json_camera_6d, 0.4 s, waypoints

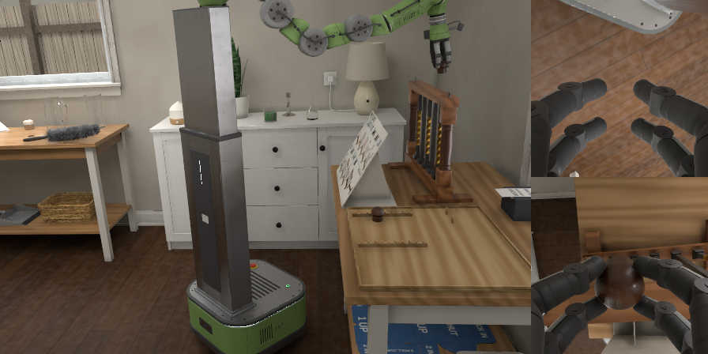R 672 -433 1813, 21 91 35, -10 37 -92, 20, tips 19 -18 146, 18 19 146, -18 19 146, -18 -18 146. L -235 88 2308, -21 97 7, -48 -4 -88, 20, tips 18 18 146, 18 -18 146, -18 -18 146, -18 18 146. Base. Camera 1402, -5 -95 -31
{"right": {"position": [0.672, -0.433, 1.813], "rotation": [0.972, -0.161, -0.171, -0.101, 0.372, -0.923], "gripper": 0.020, "thumb": [0.019, -0.018, 0.146], "index": [0.018, 0.019, 0.146], "middle": [-0.018, 0.019, 0.146], "ring": [-0.018, -0.018, 0.146]}, "left": {"position": [-0.235, 0.088, 2.308], "rotation": [0.850, 0.220, -0.479, -0.482, -0.044, -0.875], "gripper": 0.020, "thumb": [0.018, 0.018, 0.146], "index": [0.018, -0.018, 0.146], "middle": [-0.018, -0.018, 0.146], "ring": [-0.018, 0.018, 0.146]}, "base": [0.000, 0.000, 0.000]}

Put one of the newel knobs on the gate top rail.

{"right": {"position": [0.648, -0.459, 1.871], "rotation": [0.984, -0.172, 0.043, 0.098, 0.329, -0.939], "gripper": 0.006, "thumb": [0.018, -0.014, 0.145], "index": [0.018, 0.013, 0.144], "middle": [-0.018, 0.012, 0.144], "ring": [-0.018, -0.013, 0.144]}, "left": {"position": [-0.235, 0.088, 2.308], "rotation": [0.850, 0.219, -0.479, -0.482, -0.045, -0.875], "gripper": 0.020, "thumb": [0.018, 0.018, 0.146], "index": [0.018, -0.018, 0.146], "middle": [-0.018, -0.019, 0.147], "ring": [-0.018, 0.019, 0.147]}, "base": [0.000, 0.000, 0.000]}
